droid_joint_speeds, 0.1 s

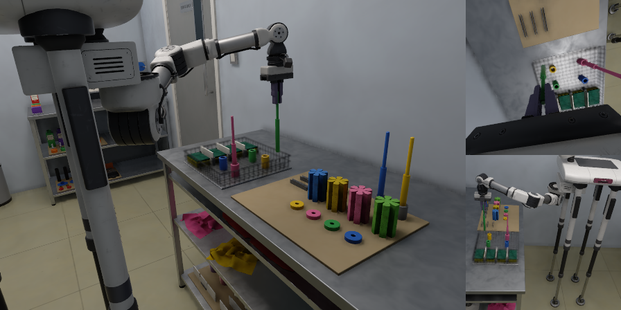R joints -59 108 82 82 73 100 64, 779 151 270, 0 0 -100, -100 0 0, 8. Torso joints 628. Base. Camera 66 -739 471, 47 81 -33, 85 -52 -5

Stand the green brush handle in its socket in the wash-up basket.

[-0.20, -0.06, 0.03, -0.24, 0.09, 0.03, 0.44, 1.00, 0.000, 0.000, 0.000, 0.00]
